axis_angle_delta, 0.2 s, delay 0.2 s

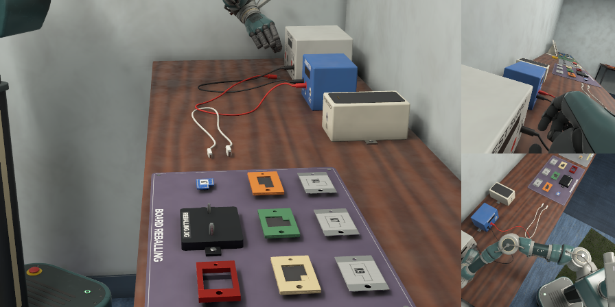R 557 -517 75, -2 -57 -82, -77 -52 38, 10, tips 18 29 107, 18 64 108, 6 43 74, -10 40 66, -21 39 59. Base. Camera -1245 -1471 536, 79 49 -35, 53 -85 0

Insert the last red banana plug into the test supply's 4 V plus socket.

position: -0.1 0.3 0.3; rotation: 0.38 0.73 -0.57 0.2; gripper: 1.0; thumb: 0.0 0.0 0.0; index: 0.0 0.0 0.0; middle: 0.0 0.0 0.1; ring: 0.0 0.0 0.0; little: 0.0 0.0 -0.1
base: 0.0 0.0 0.0
